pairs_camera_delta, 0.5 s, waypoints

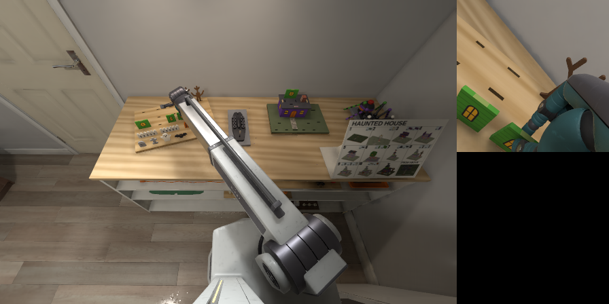R -273 -232 1005, 0 54 84, -30 -80 51, 0, tips 21 37 123, 21 54 120, 5 29 74, -8 26 70, -17 29 63. Base. Head 0 57. Camera 799, 0 -54 -84

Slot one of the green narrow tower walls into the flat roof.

position x=+57 y=-24 z=-30 rotation rx=-0.4 ry=+5.3 rz=+8.0 thumb thumb_x=+1 thumb_y=+7 thumb_z=-2 index index_x=-1 index_y=-8 index_z=-3 middle middle_x=+0 middle_y=+0 middle_z=+0 ring ring_x=+0 ring_y=+0 ring_z=-2 little little_x=+1 little_y=+1 little_z=+1 | base forward=+0 left=+0 turn_left=+0.0
